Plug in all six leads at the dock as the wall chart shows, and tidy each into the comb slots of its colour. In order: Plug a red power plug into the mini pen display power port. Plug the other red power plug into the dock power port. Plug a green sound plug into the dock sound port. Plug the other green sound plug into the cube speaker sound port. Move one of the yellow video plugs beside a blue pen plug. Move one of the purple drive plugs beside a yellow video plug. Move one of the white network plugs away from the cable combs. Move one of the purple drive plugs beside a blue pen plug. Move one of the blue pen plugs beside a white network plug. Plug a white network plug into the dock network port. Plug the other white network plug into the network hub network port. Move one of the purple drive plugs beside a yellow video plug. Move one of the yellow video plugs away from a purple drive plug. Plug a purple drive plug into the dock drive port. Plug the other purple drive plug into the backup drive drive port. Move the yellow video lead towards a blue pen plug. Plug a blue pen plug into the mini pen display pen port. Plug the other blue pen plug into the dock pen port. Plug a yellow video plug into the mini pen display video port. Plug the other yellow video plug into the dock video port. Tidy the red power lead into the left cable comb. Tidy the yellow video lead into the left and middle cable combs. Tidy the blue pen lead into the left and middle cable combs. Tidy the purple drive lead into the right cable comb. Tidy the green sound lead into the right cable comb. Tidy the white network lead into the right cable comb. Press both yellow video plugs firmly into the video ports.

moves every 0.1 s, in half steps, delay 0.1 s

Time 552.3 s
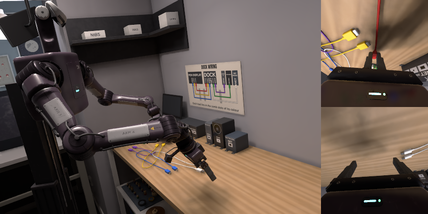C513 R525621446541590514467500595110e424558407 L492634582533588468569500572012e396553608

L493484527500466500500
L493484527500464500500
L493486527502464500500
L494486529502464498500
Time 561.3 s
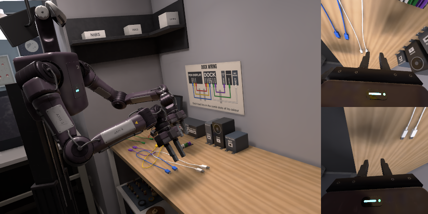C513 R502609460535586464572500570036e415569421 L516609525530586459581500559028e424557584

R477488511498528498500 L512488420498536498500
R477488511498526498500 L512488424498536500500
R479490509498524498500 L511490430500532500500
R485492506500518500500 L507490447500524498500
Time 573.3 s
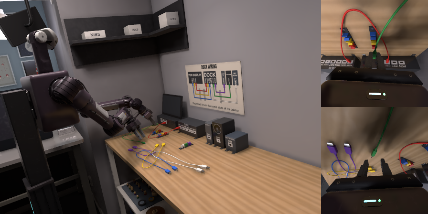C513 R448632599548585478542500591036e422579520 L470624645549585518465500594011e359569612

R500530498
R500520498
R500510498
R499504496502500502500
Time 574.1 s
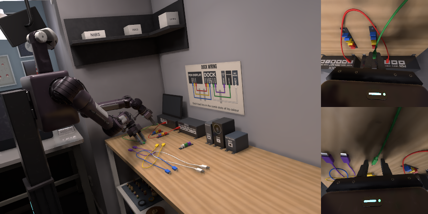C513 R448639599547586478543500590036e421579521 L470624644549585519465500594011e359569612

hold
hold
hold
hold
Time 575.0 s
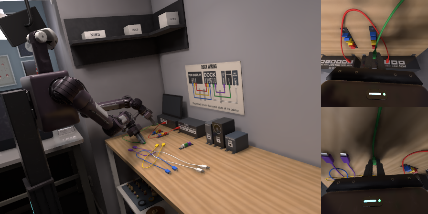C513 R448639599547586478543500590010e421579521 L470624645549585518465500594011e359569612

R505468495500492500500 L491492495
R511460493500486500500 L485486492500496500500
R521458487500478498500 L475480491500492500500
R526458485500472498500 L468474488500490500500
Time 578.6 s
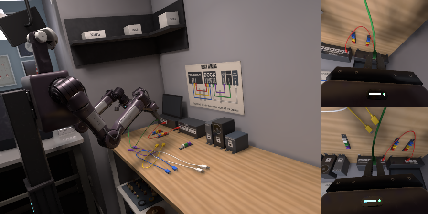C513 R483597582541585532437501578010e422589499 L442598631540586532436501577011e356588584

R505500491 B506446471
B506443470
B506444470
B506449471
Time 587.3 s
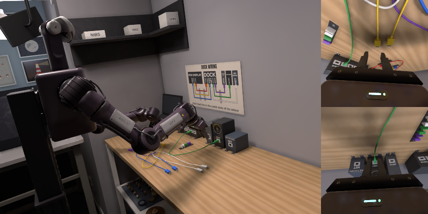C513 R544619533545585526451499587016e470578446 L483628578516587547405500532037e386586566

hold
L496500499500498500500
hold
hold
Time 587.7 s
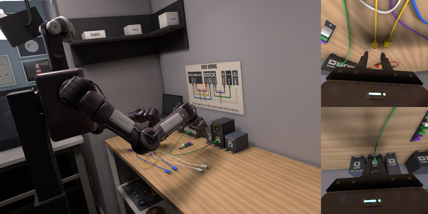C513 R544619533545585526451499587016e470578446 L482628578514587548404500528037e385587566

L500506498
L500516498500498500500
L498526498500496500500
L498532498500496500500
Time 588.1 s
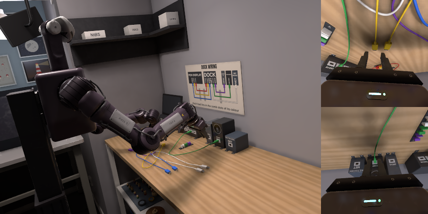C513 R544619533545585526451499587016e470578446 L482631577513587548404500527037e386586566

L498532498
L498528500
L498520498
L498512498
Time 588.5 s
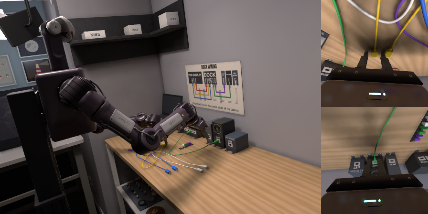C513 R544619533545585526451499587016e470578446 L482638578512587548403500525037e386586567

hold
hold
L500498500498498500463
hold
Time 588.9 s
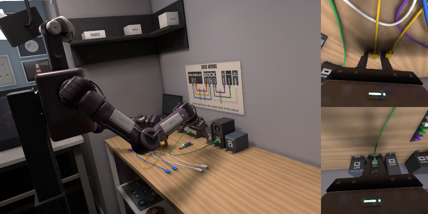C513 R544619533545585526451499587016e470578446 L482639577512587548403500525037e386586567

L498500498500500500500
hold
hold
hold
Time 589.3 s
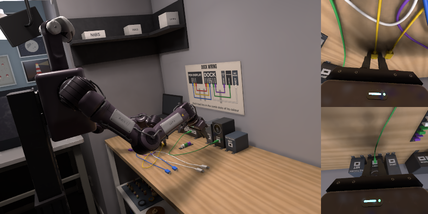C513 R544619533545585526451499587016e470578446 L482639577512587547403500525020e386586567

L498496498
L498488498
L500480498500502500500
L507474491500508500500
L514470484500516500500
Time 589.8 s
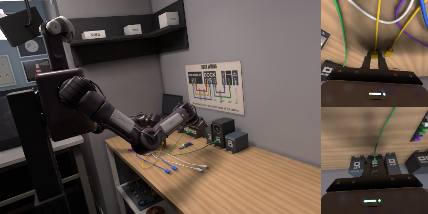C513 R544619533545585526451499587016e470578446 L482637577513587547404500526020e386586567

L521472477500524500500
L526480470500532500500
L530484468500534498500
L532486468500536498500
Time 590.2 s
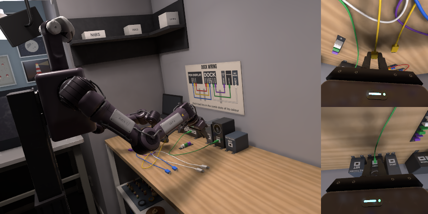C513 R544619533545585526451499587016e470578446 L488632572522587544411500545020e387586566

L532486466500536500500e522492501
L530486466500536500500
L528486466500536500500
L524488465500536500500
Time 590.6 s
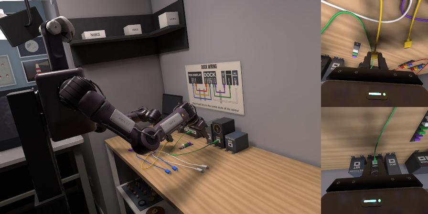C513 R544619533545585526451499587016e470578446 L495629564533587536427500568020e390585566

L517488463500536500500
L514490464500536500500
L511492462498534500500
L509492463498534498500
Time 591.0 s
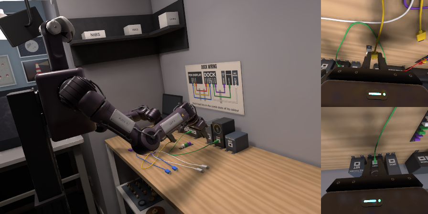C513 R544619533545585526451499587016e470578446 L499627556542587526448500586020e392585565

L509492463500536498500
L509492463500536500500
L507492463500536500500
L505496463500536500500
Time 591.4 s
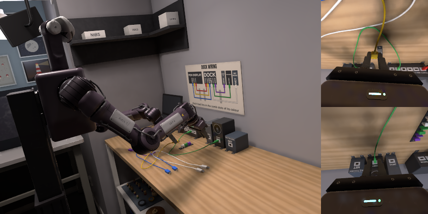C513 R544619533545585526451499587016e470578446 L502625548548587513474500596020e393584565

L505502463500536500500
L504504465500534500500
L502506467500534500500e515486510
L502508467500536500500
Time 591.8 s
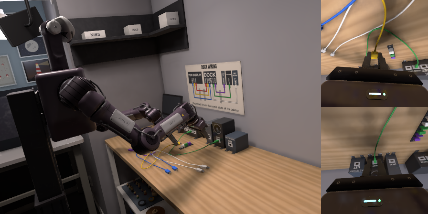C513 R544619533545585526451499587016e470578446 L503626540549587500501500600020e395584565

L500512468500536500500
L500510468498536500500
L500508466498536500500
L498506466500536500500
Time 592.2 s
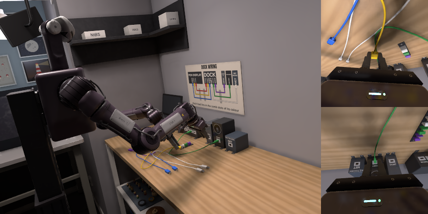C513 R544619533545585526451499587016e470578446 L504629533547587485529501596020e398581567

L494506469500534500500
L492504469500534500500
L488500469500536500500
L486498472500536500500
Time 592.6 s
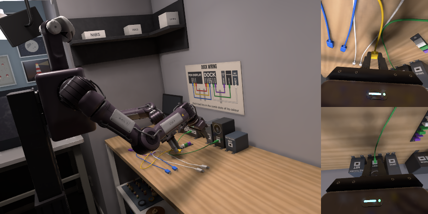C513 R544619533545585526451499587016e470578446 L503630526541587473553500585020e401579566

L486498472500536500500
L484500472500536500500
L486500472500534500500
L487502474500532500500
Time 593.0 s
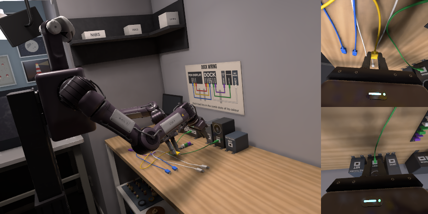C513 R544619533545585526451499587016e470578446 L500630519532587463575500566020e405577566

L489512479500524500500
L492520487500516500500
L495526493500508500500
L496528499
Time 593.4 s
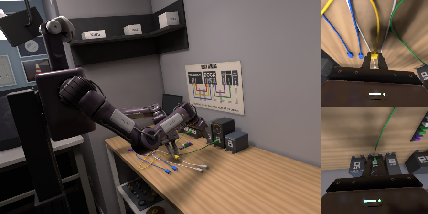C513 R544619533545585526451499587016e470578446 L499634515526587458585500553020e409575565

L496524501
L498514500
L498506500
hold
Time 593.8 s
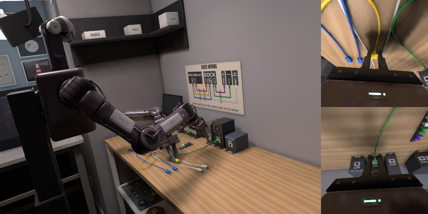C513 R544619533545585526451499587016e470578446 L499639515526587458585500553020e409576564

hold
hold
L496498501500500500511
hold
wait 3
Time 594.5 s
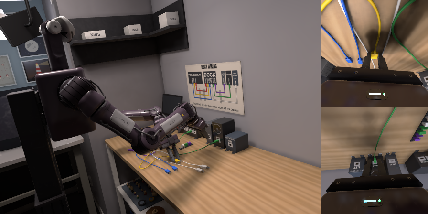C513 R544619533545585526451499587016e470578446 L498639515526587458585500553025e408576564

hold
L498492498
L498482498
L498470500
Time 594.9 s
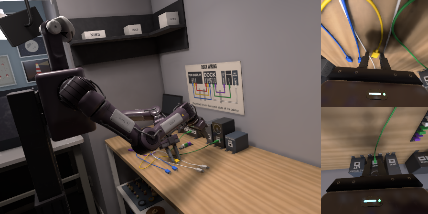C513 R544619533545585526451499587016e470578446 L499638515526587458585500553031e408576564

L498456500
L498454500
L498464500
L498478500
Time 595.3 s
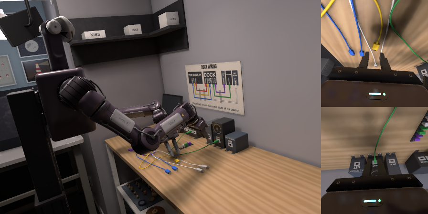C513 R544619533545585526451499587016e470578446 L499629515526587458585500553031e409574565

hold
hold
L496498499
hold
hold
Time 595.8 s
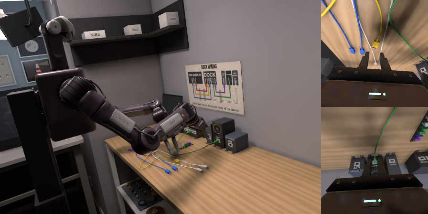C513 R544619533545585526451499587016e470578446 L499627515526587458585500553031e410574565

R496494501 L498494500
R496482501e504480503 L498484500e504482499
R498466498e504462503 L498468500e504464499
R498452498e505454505 L496454501e504454499
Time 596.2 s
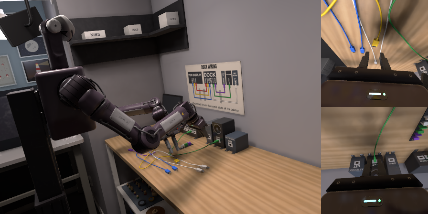C513 R544617533545585526451499587016e470577446 L499625515526587458585500553031e410572566

R496446499e503454508 L496446499e506454499
R496450501e503456508 L498448498e506454499
R498456500e503456506 L498456500e506456499
R498460500e505456505 L498462500e504458499
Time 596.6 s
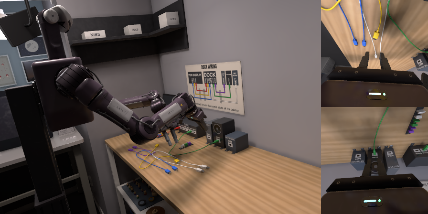C513 R544606533545585526451499587016e470567446 L499614515526587458585500553031e410563566

R498460500e504456503 L498462500e504460498
R498462498e502456504 L498460500e504458498
R496470499e502456502 L496468499e502458498
R496484499e504468501 L496484499e502472498
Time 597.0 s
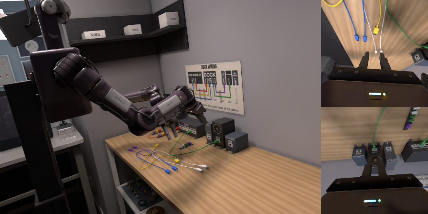C513 R544598533545585526451499587016e470559446 L499606515526587458585500553031e410554566

Re504488503
L498500500
hold
hold
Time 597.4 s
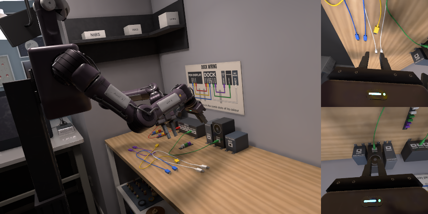C513 R544597533545585526451499587016e470555445 L499605515525587458585501553031e410551566

R496500501 L487500510502500500503
R496504499 L473506524504498501500
R496510499 L457512542504494503500
R496516501 L443518560507492505500e456498546
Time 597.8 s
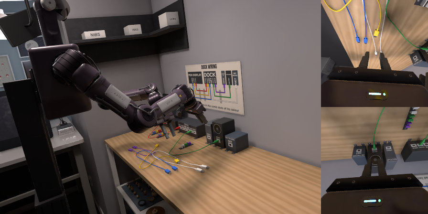C513 R544598533545585526451499587016e470555445 L495606519525588460584500554031e408552567

R498520500 L434522569509490505500e450486563
R498522500 L431524573509490505500e445482561
R498522498 L427524572509490507500
R498522498 L429524572509490507500
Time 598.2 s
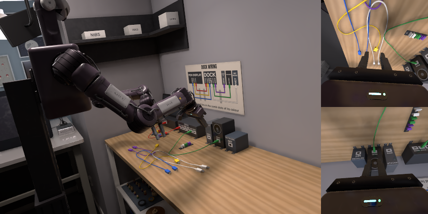C513 R544603533545585526451499587016e470555445 L481611535524592468580500560034e396550579

R498520498 L429524572509490509500
R498520498 L431524573509490509500
R498522498 L431524573509490507500
R498522498 L429524572507490507500
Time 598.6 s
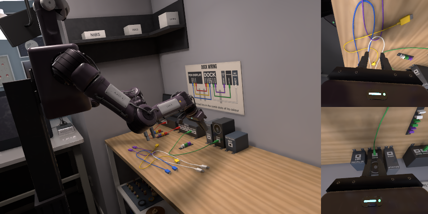C513 R544608533545585526451499587016e470555444 L465617551521595477575500567034e381549587

R498522498 L429524572507490509500
R498522498 L429524572509490509500
R498520498 L431524571509490509500
R498520496 L431524571509490509500
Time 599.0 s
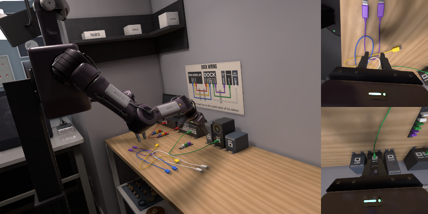C513 R544614533545585526451499587016e470555445 L450623568517597484569500572034e368545592

R498520496 L434522569507492507500
R498520496 L441520562507492507500
R500514498 L453516544505494505500
R500508498 L471510528504496503500
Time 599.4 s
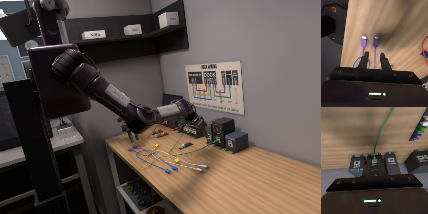C513 R544618533545585526451499587016e470556445 L436628583512599490564500577034e357539596

L485504512
hold
hold
hold
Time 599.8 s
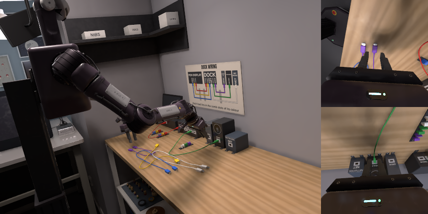C513 R544619533545585526451499587016e470555445 L433629585511599492563500577034e355538596

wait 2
R499498496
R499498494 L501496496
hold
R499498496
